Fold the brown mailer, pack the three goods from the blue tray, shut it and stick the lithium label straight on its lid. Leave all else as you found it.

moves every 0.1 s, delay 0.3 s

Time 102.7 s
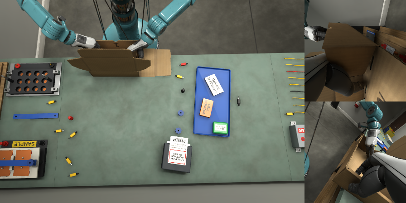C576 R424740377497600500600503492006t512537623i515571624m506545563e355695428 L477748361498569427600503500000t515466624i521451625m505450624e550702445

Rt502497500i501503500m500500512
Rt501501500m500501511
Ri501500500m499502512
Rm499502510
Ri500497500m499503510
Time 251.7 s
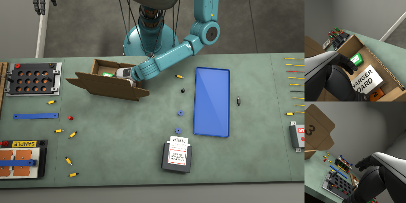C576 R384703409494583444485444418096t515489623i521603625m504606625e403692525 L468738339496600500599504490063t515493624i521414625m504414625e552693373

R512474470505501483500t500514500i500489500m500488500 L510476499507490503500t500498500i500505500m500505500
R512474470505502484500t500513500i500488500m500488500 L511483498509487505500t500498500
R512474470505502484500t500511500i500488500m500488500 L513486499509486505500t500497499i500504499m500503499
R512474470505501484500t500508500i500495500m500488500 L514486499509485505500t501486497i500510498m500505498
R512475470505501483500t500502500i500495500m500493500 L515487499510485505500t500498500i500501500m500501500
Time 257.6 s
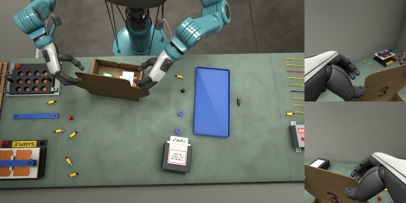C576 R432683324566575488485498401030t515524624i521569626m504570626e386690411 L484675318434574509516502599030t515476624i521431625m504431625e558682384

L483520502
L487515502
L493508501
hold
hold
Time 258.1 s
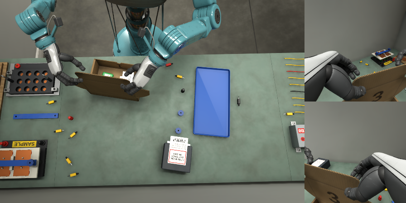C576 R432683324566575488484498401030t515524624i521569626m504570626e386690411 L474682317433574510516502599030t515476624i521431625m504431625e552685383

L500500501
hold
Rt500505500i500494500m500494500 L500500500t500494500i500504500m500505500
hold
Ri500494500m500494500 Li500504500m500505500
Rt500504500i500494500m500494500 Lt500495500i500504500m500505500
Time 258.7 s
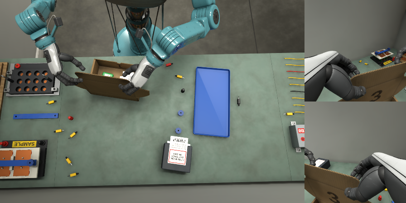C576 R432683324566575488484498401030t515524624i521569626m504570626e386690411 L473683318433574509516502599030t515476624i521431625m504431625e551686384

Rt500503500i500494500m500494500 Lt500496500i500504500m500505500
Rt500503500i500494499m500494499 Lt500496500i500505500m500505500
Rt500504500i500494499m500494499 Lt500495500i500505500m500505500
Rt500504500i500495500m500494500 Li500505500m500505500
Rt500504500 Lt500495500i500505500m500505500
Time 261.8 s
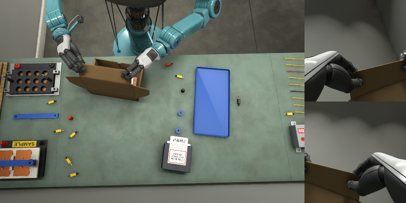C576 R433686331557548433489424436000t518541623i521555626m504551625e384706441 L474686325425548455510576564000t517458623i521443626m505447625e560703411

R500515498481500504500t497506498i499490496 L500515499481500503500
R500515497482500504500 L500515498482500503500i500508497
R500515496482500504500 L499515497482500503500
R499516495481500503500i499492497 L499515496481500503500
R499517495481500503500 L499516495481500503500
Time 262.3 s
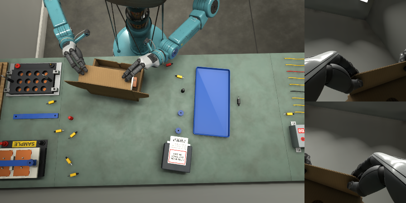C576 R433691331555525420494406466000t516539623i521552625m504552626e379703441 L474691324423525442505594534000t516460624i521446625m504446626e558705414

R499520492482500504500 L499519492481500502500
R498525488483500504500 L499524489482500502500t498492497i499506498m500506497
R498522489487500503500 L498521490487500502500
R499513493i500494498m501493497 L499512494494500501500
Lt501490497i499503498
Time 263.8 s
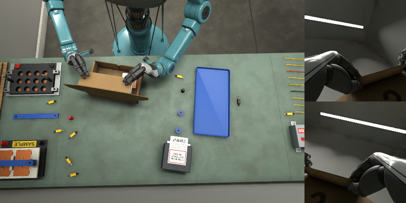C576 R433697330554505416499400493002t514536624i521552625m504555627e381703436 L474697324422506437501600507002t513462624i521446625m504443626e553706411

R497485507519499497500t501489500i500515499m500511499 L506486506519500497500t501511500i500488500m500490499
R493485508519499497500t501489500i500515500m500511499 L509484506519500497500t501511500i500488500
R489484510520500497500t501494500i500510500m500507499 L513483507520500497500t501508500
R487482513520500497500 L516482508520500497500t501504500i500496501
R486483513519500497500 L518483507519500497500
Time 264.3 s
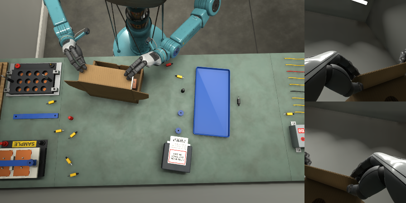C576 R432691334555529422494408462016t514531624i521560625m504563626e377703445 L476691327423529443506592538015t513468624i521440625m504436626e561705417

R484489507519500497500 L518488502519500497500
R483495501520501497500 L516495496519500496500
R482502494520501498500 L515502489519499495500
R482508489520501499500 L514507483519499495500
R481512486520501499500 L514511480519499495500
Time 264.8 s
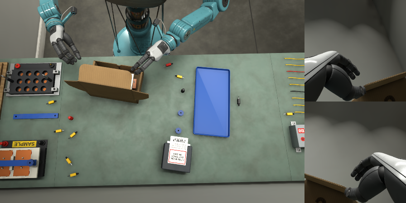C576 R426683340558551436489427433030t515524624i521569625m504570625e377704450 L484683331425551457511573568030t515476624i521431626m504431625e570701417

R481512485520501499500 L513512480519499495500
R481512485520500499500 L513512480519499495500
R481512485519500499500 L513512480519499495500
R481512485519501499500 L513512480519499495500
R481512484520501499500 L513513480519499495500
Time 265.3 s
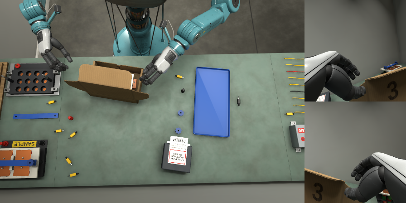C576 R415688335559570459486459410030t515524624i521569625m504570625e370696438 L492688323431570479515541590030t515476624i521431626m504431625e576689404

R481512484520501499500 L513513479519499495500
R483512486518501499500 L512512481518500496500
R489508492512501499500 L508507488512500497500
hold
R500500500
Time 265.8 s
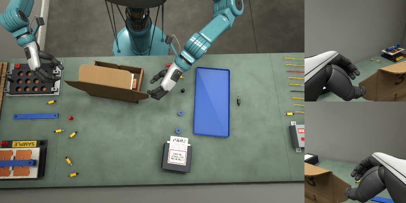C576 R406694329560578483485490402030t515524624i521569625m504570625e368689427 L499695314437578502516511598030t515476624i521431626m504431625e573683394

hold
hold
hold
R506508498 L493508499
R512517496500501500500 L486516498
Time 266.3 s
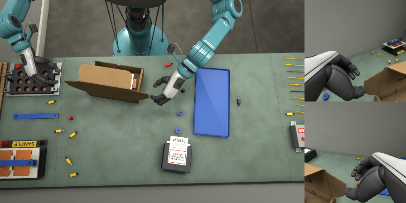C576 R404696327561579490484500401030t515524624i521569625m504570625e368686423 L501697312439579510516500599030t515476624i521431626m504431625e571680390

R515521494 L483521498
R514520494500502500500 L485520498500499500500
R513516496 L487517500
R511513498 L490513501
R505507499 L494507500
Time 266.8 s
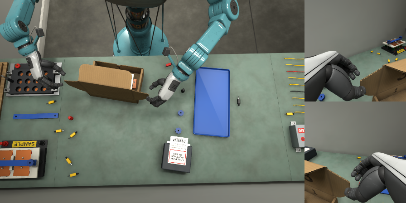C576 R408702326561579490483500401030t515524624i521569625m504570625e371688422 L496702311439579510516500599030t515476624i521431626m504431625e568683390

R502503500
hold
hold
hold
Rt500502500i500499500m500497500 Lt500497500i500504500m501503500
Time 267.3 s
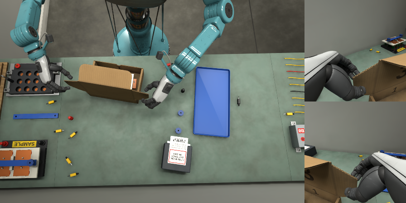C576 R412707324561579489482500402030t515524624i521569625m504570625e374691422 L492707311439579510515500599030t515476624i521431626m504431625e565685390

Rt500505500i500497500m500495500 Lt500495500i500506500m501505500
Rm500495500 Lt500495500i500506500m500505500
Ri500497500m500495500 Lt500496500i500506500m500505500
Rt500503500i500497500m500495500 Lt500496500i500506500m500505500
Rt500503501i500497501m500495500 Li500506500m500505500
Ri500497501m500495500 Lt500496500i500506500m500505500
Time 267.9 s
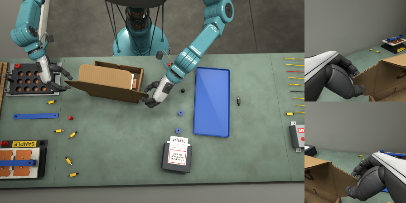C576 R412707324561579489482500402022t515529624i521567625m504565625e374691422 L492707311439579510515500599020t515471624i521437626m504435625e565685390

Rt500504500i500496500m500495500 Lt500496500i500506500m500505500
Rt500506500i500493500m500495500 Lt500496500i500507500m500505500
Rt500506500i500493500m500495500 Lt500496500m500505500
Rt500505500i500494500m500495500 Lt500496500i500503499m500506500
Rt500506500i500493500m500495500 Lt500496500
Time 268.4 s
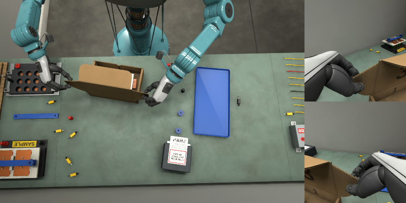C576 R412707324561579489482500402010t515534625i521561626m504557626e374691422 L492707311439579510515500599005t515465624i521446626m504444626e565685390

Rt500502499i500496499m500499499 Lt500497499i500505498m500500499
Rt500505498i500497498m500498498 Lt501494497i500508497m500500498
Rt501509496i500496497m500497497 Lt501490496i499510497m500502498
Rt501511496i500496498m500496498 Li499508497
hold
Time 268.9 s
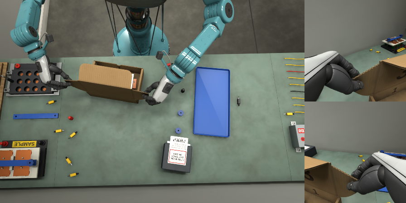C576 R412707324561579489482500402001t515537625i521553626m504553626e374691422 L492707311439579510515500599000t515463625i521449626m504447625e565685390

hold
R500500501500501500500 L500500501500499500500
R501500504500508500500 L500501505500492500500
R502500507500515500500 L500501508500485500500
R503500509500519500500 L500500511500481500500
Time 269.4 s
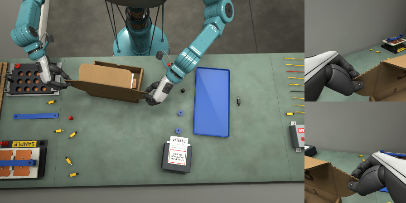C576 R412707324560579489481500402000t515539624i521553625m504553625e374691422 L492707311439579509514500599000t515464624i521451625m504449624e565685390

R504500509500520500500 L499500511500480500500
R505500509500520500500 L498501510500480500500
R506500509500520500500m501493497 L497501510500480500500t503490497i499504499
R507500509500520500500 L496500512500480500500
R510500509500520499500 L494500512500480500500
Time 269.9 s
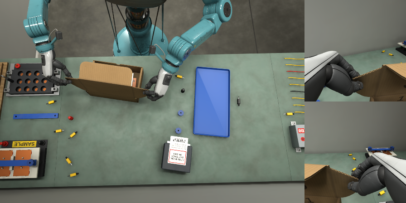C576 R413707328554579470452500412000t514539624i521552625m504555626e378698429 L492707315440579490483500599000t514464624i521452625m504448625e564692396

R511500510500520499500 L493500513500480500500
R513500509500520499500t505508498m500492496 L490501513500480501500t504490497m500504497
R517500509501520500500 L486501515500480501500
R522500509501519500500e529506493 L482501516500480500500
R525501509500517500500e527504493 L479502516500482500500
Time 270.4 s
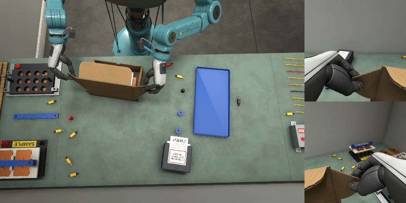C576 R415707332540579453424500435000t513540623i521553625m505555626e390705431 L491707319447579469449500586000t514463624i521450625m504447625e554700401

R526503507498515500500e528504495 L477503515499485500500i500508497m501502500e468506502
R527505506496510501500i499493497m500496498 L476505515496490500500e476506505
R525507506494506501500 L478508514493494501500
R518512510489503502500t499509497i499493498m500499500 L486512515489498502500
R512517514484500503500 L493517517485500503500t496488496m500499500
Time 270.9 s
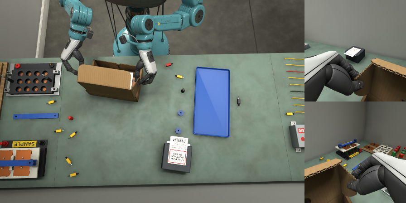C576 R425707336525577442409499459000t517539624i521556626m505551624e402707429 L484707326457578454427501569000t517464624i521448626m504450623e541704402

R509520517482498503500 L496520519482502503500
R508521516482498503500 L496521519482502503500
R506522514483498503500e488504530 L497522516483503503500e519505524
R505524513484498503500t496509497m500499500e488502525 L499524515483503503500e517503520
R503524512484497503500 L501524513484502502500e514502517
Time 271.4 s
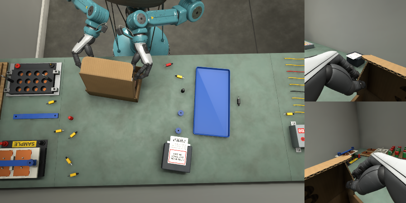C576 R430712342518561423407485466001t519539624i521559626m505551624e404712441 L481712333458561433423515562002t520466625i522448626m505449623e542709413

R502525511485498502500 L502525512485502502500
R500525509487499501500 L502525509487501503500
R500523508490501500500 L503524507490499503500t496488496i498508497
R500516504494501500500t496508497i500489496m500498498 L501517504495499502500
hold
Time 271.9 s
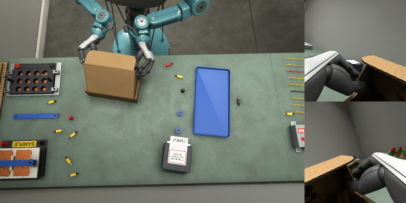C576 R430721348516536408408471473001t518539624i521559627m505551625e400713454 L483721340455536418422529556001t518465625i522448626m505449623e549711423

R502503499 L499504500
L499503500501501499500
hold
Lt499494498i500504499
Lt501500500i500499500
Lt500501500m500499500
Lt500502500i500499500m500498500
Li500498500m500497500
Lt499502499i500496500m500496500
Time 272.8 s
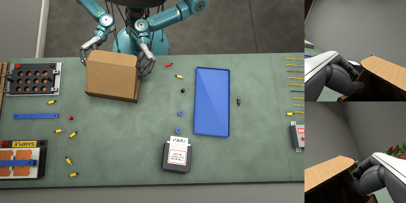C576 R429725350514528405408470477001t516539624i521558626m504551624e400713456 L483725341455528415420531552002t517466625i521448626m505449623e549711426

Lt499508499i500488500m500490501
Lt498515499i500477498m500485501
Lt498517500i500471495m500481501
Rt498507497i499489496 Lt499517500i500469494m500480501
Lt500516501i500481500m499480501
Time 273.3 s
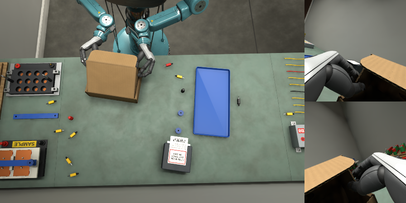C576 R430725350514528405408470477000t516539624i521558626m504551624e400713456 L483726341455529416421531553010t517470624i521445627m505444624e549711426

Lt500510500i500493502
Lt500504500i500501503
hold
L503498505t500499500
L508495513
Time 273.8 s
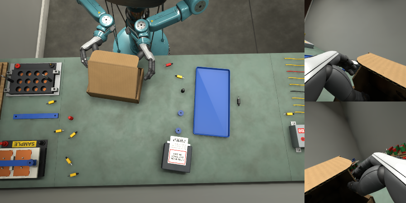C576 R430725350515528405408470476000t516539624i521557626m504551624e400713455 L483726341455530416421531553067t515494625i521409624m504415625e549711426

L512493519
L514491519501502499500
L517487514504504496500
L521482506508507493500e537486498
L523478500511509490500
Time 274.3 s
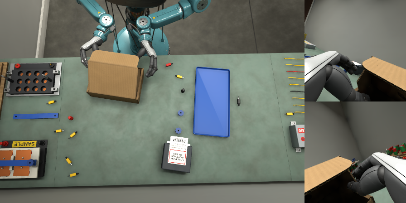C576 R430725350515528405408470476000t516539624i521557626m504551624e400713455 L487723347455530416421531553066t515494624i521412625m504413625e555711430

L522476498512510490500
L516477498511511489500
L509479498509512489500
L502481498506513489500
L496483498504514488500
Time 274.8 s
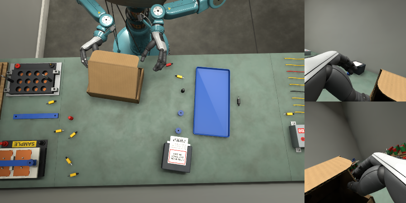C576 R430725350515528405408470476000t516539624i521557626m504551624e400713455 L496715349450547428433531567066t515494624i521412625m504413625e570704428

L491485497502514488500
L488485496502514488500e507484475
L486485496502515488500
L486485497502515488500
L485486497502515489500
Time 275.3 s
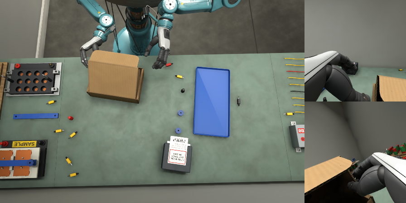C576 R430725350515529405408469476000t516539624i521557626m504551624e400713455 L496706349447566447460535585066t515494624i521412625m504413625e580693416

L485486497502515489500
L484486497502515488500
L484488498502514488500
L480489499502514489500
L475490499501514489500
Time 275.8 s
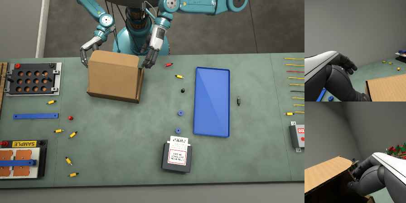C576 R430725350515529405408469476000t516539624i521557626m504551624e400713455 L489699348450578462489538592066t515494624i521412625m504413625e580686406

L466493501498514489500e472495471
L455498503496513490500e461501471
L448503505495513490500e453505474
L445505506495513490500e450504477
L445505506495513491500e450501481
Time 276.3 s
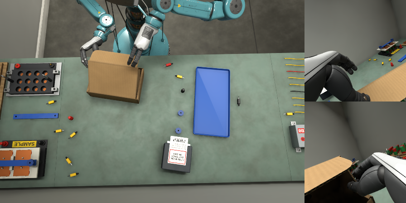C576 R430725350515529405408469476000t516539624i521557626m504551624e400713455 L477694348459588475520536591066t515494624i521412625m504413625e572682392

L445506506494512491500e450498484
L457505505495510493500
L478502503
hold
hold
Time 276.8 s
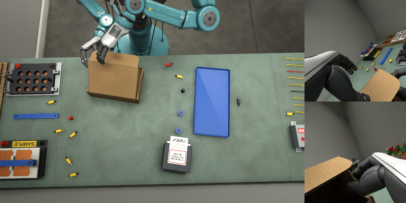C576 R430725350515529405408470476000t516539624i521557626m504551624e400713455 L447697351471592474548538579066t515494624i521412625m504413625e543682379

hold
Rt497507498m500498499 L501511501498499500500
L502522502496499501500
L502525501
L502521499498500501500
